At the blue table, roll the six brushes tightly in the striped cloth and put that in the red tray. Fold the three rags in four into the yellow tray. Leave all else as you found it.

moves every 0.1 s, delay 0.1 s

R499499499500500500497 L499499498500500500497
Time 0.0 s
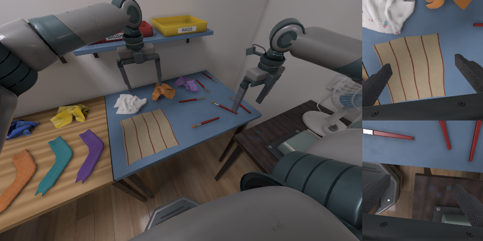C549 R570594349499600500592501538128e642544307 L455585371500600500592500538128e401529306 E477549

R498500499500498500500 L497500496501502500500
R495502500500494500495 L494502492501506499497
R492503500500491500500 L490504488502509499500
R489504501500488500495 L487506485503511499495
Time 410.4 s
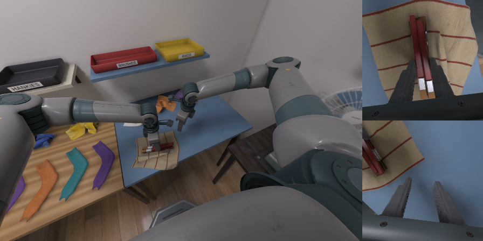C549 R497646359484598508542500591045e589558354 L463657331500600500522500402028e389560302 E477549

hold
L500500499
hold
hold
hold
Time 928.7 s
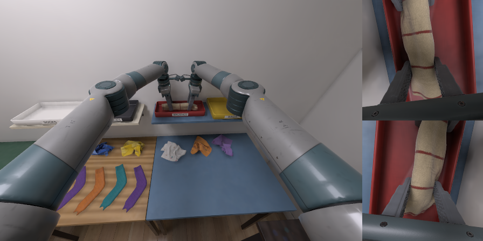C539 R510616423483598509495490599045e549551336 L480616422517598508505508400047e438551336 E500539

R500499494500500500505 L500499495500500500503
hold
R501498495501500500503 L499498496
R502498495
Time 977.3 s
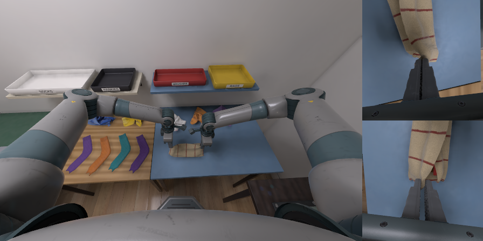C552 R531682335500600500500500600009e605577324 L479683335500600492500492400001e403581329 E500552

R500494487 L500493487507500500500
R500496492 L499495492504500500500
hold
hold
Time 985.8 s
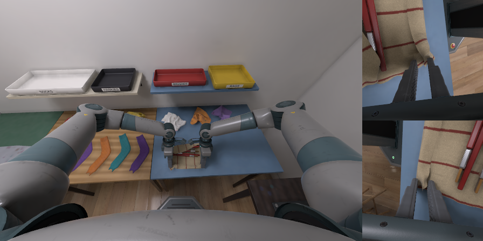C552 R531699311500593463500537593020e600590322 L479699311500593463500463407020e406596325 E500552

R500489505503500500504 L500489504504500500504
R500487506505500500500 L499487506506500500500
R501485507507500500503 L498485508507500500503
R502482509510500500500 L497483510510500500500
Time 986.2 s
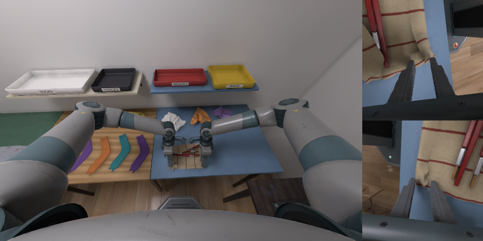C552 R531696313500594467500533594030e601587323 L479696313500594467500467406030e405593326 E500552

R503481512512500500503 L497481511511500500503
R503480513512500500500 L497481513512500500500
R502481515512500500500 L497480515512500500500e494482505
R502481519511500500500 L497482519511500500500e496482505
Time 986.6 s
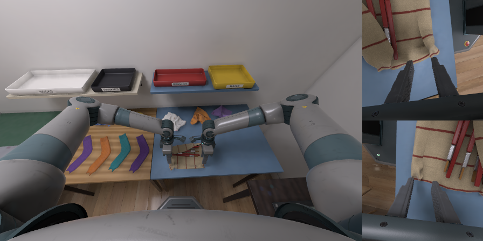C552 R532689317500598480500520598036e605582323 L478690318500598480500480402036e402588327 E500552

R502482524510500500503 L499482524510500500503
R502483529509500500500 L499483528509500500500
R501485530508500500500e500485504 L500484530508500500500
R501486528507500500500 L500486528507500500500
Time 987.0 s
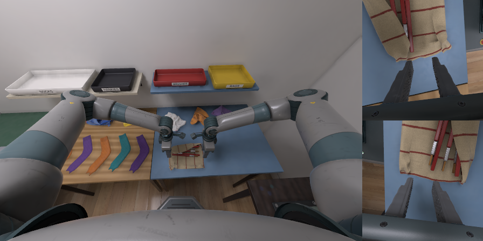C552 R533683326500600492500508600039e607577323 L478683326500600493500493400039e400581328 E500552

R500488523506500500500 L500488523506500500500
R500492514 L500493513
hold
hold
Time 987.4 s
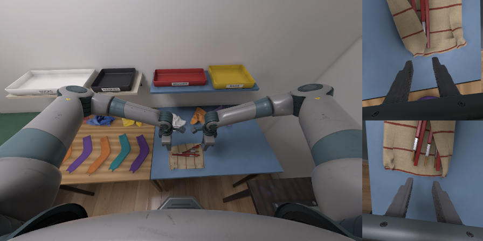C552 R533679335500600500500500600039e607572324 L478679335500600500500500400039e400578329 E500552

L500499500
hold
R499500498500500500496 L500499499500500500496
R495503493501500500500 L503502494501500499500
R490506488503500501493 L506506489503500499493
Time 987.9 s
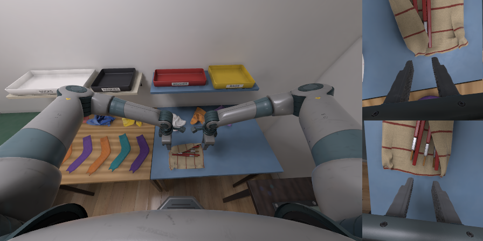C552 R533679335500600500500500600035e607572324 L478679335500600500500500400035e400578329 E500552

R486510482504500502500 L509510484504500498500
R484512480505500502494 L511512482505500498494
R483514478505500502500 L512514482505500498500
R483516479505500502494 L512516482505500498493
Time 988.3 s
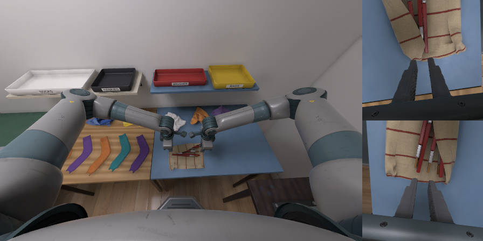C552 R529682330498600504500496600022e605577324 L481682331502600504500504400022e401582329 E500552

R483520479505500501500 L512520482505500499500
R484523480505500501496 L512523483505500500497
R486524482505500500500 L512525485505500500500e516523496
R489523485504500500500 L509524488504500500500e514520496
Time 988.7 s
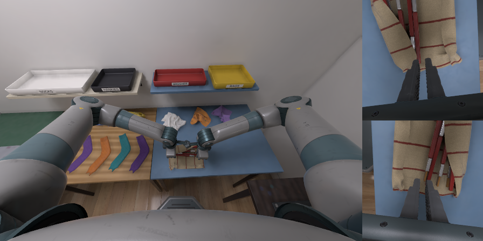C552 R523689323497599510501490599012e601586323 L485689325503599510500510401012e405590327 E500552

R493520491 L506521492
R497517496 L502517496
R500514499e497506499 L500513499
R500512499 L500511499
